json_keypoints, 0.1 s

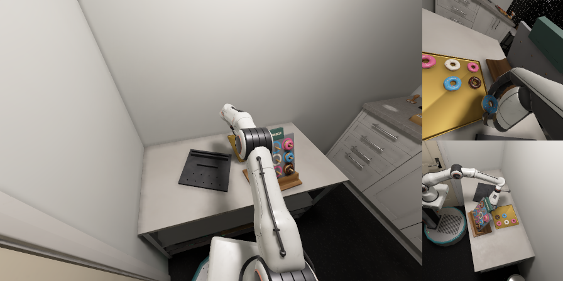R 737 47 85, 0 4 -100, -32 -95 -4, 50, tips 21 31 176, 34 102 178, 9 102 178, -14 58 89, -31 56 81. Base. Head 8 45. Camera 24 168 848, 71 10 -70, 13 -99 0
{"arm": {"points": [736.9, 41.6, 204.4, 748.4, 80.2, 86.1, 725.7, 13.8, 83.1], "thumb": [21.5, 30.6, 176.5], "index": [34.2, 102.0, 178.1], "middle": [9.3, 102.3, 178.0], "ring": [-14.5, 58.0, 89.0], "little": [-30.6, 55.9, 81.0]}, "base": [0.0, 0.0, 0.000], "head": [0.135, 0.777]}

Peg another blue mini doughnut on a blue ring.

{"arm": {"points": [709.0, 60.4, 237.8, 718.3, 107.4, 122.7, 695.2, 44.3, 114.9], "thumb": [21.4, 32.5, 176.2], "index": [34.0, 101.4, 178.0], "middle": [9.3, 101.3, 177.8], "ring": [-14.7, 58.3, 88.8], "little": [-30.0, 55.7, 81.7]}, "base": [-0.1, -0.1, 0.000]}
